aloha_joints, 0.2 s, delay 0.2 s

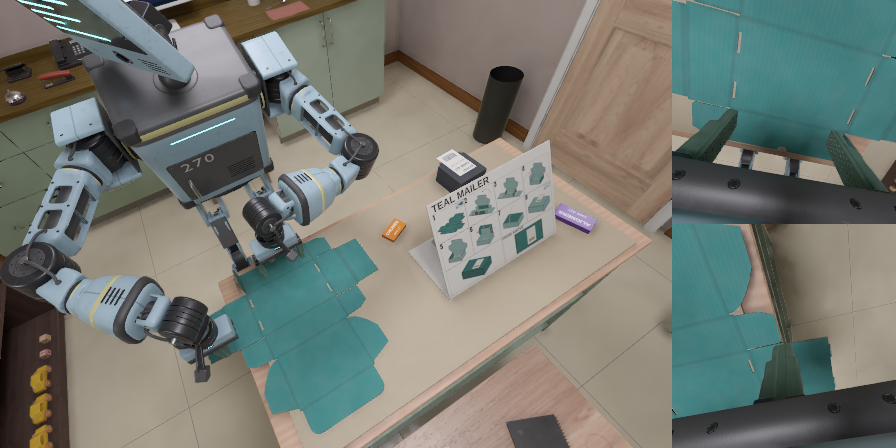R joints 107 33 -97 81 88 -79 50, 570 -196 124, 0 2 -100, -2 -100 -2, 0. L joints 92 18 -80 103 72 -98 82, 429 26 133, 0 1 -100, 0 -100 -1, 100. Torso joints 443. Base. Camera 948 -18 917, -56 24 -79, 50 86 -10
[1.608, 0.307, -1.398, 1.793, 1.252, -1.706, 1.431, 0.91, 1.873, 0.569, -1.693, 1.408, 1.532, -1.377, 0.870, 0.00, 0.443, 0.000, 0.000, 0.000]

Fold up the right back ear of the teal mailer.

[1.512, 0.317, -1.461, 1.629, 1.143, -1.570, 1.277, 0.91, 1.771, 0.551, -1.744, 1.358, 1.472, -1.257, 0.867, 0.00, 0.442, 0.000, 0.000, 0.000]
